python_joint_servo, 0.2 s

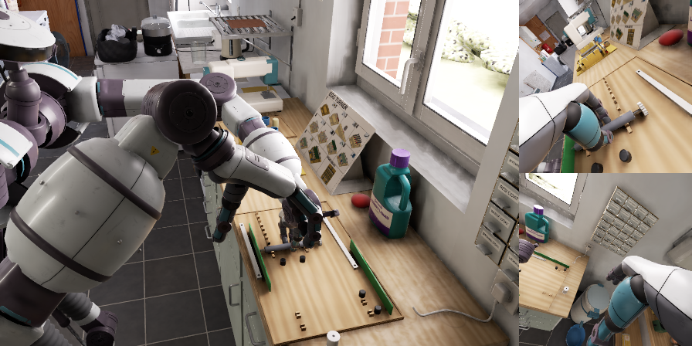R joints 98 72 -46 112 78 -94 34, 621 -423 479, 0 0 -100, 100 0 0, 119, tips 21 -14 152, 30 130 154, 6 130 155. L joints 107 12 -116 74 88 -101 164, 741 61 37, 0 0 -100, 21 -98 0, 14, tips 22 -41 153, 30 -75 155, 6 -76 155. Torso joints 522. Base. Camera 587 -963 922, 4 85 -52, 100 -4 1
right.servo_j([1.702, 1.265, -0.801, 1.948, 1.365, -1.639, 0.588])
right.gripper.move(0.119)
right.move_thumb(0.021, -0.014, 0.152)
right.move_index(0.030, 0.130, 0.154)
right.move_middle(0.006, 0.130, 0.155)
left.servo_j([1.871, 0.202, -2.029, 1.291, 1.530, -1.754, 2.867])
left.gripper.move(0.014)
left.move_thumb(0.022, -0.041, 0.153)
left.move_index(0.030, -0.075, 0.155)
left.move_middle(0.006, -0.076, 0.155)
torso.move(0.522)
base.move(0.000, 0.000, 0.000)

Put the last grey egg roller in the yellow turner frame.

right.move_thumb(0.021, -0.013, 0.152)
left.servo_j([1.877, 0.206, -2.025, 1.298, 1.532, -1.760, 2.867])
left.gripper.move(0.000)
left.move_thumb(0.023, -0.058, 0.148)
left.move_index(0.030, -0.063, 0.151)
left.move_middle(0.006, -0.071, 0.153)
